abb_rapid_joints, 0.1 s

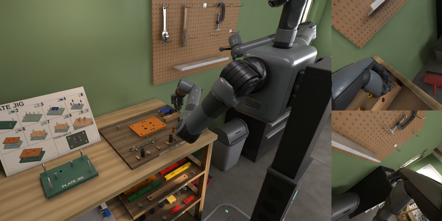R joints 47 105 -59 133 44 -98 105, 474 -470 305, -5 -36 -93, 49 -82 29, 96, tips 17 -13 122, 29 106 123, 6 107 125, -18 107 121. L joints 25 19 -48 99 11 -69 36, 558 -10 68, 0 0 -100, -93 38 0, 0, tips 17 -38 123, 24 -56 125, 6 -52 124, -13 -41 58. Torso joints 789. Base. Camera -226 828 687, 64 -59 -49, -67 -74 1
T_ROB_R: MoveAbsJ [47.2,104.8,-59.3,133.4,44.2,-97.7,105.0], vmax, fine, tool0;
T_ROB_R: g_MoveTo 96.0;
T_ROB_R: Set_thumb [16.9,-12.8,121.9];
T_ROB_R: Set_index [29.1,106.0,123.5];
T_ROB_R: Set_middle [5.6,107.0,124.6];
T_ROB_R: Set_ring [-18.0,106.8,121.1];
T_ROB_L: MoveAbsJ [25.2,18.9,-47.5,98.8,10.8,-69.2,36.2], vmax, fine, tool0;
T_ROB_L: g_MoveTo 0.0;
T_ROB_L: Set_thumb [17.0,-37.8,123.0];
T_ROB_L: Set_index [24.3,-55.7,124.6];
T_ROB_L: Set_middle [5.6,-52.2,124.0];
T_ROB_L: Set_ring [-13.4,-41.2,58.1];
Set_torso [789.0];
Set_base [0.0,0.0,0.0];

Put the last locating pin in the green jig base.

T_ROB_R: MoveAbsJ [47.3,104.7,-59.3,133.4,44.2,-97.8,105.0], vmax, fine, tool0;
T_ROB_R: Set_thumb [16.8,-12.7,121.9];
T_ROB_R: Set_index [29.1,105.9,123.5];
T_ROB_L: MoveAbsJ [25.2,21.1,-45.0,103.7,13.3,-73.0,34.6], vmax, fine, tool0;
T_ROB_L: Set_thumb [17.9,-45.1,120.7];
T_ROB_L: Set_index [24.3,-50.4,122.8];
T_ROB_L: Set_middle [5.6,-49.4,122.2];
T_ROB_L: Set_ring [-13.3,-42.0,56.3];
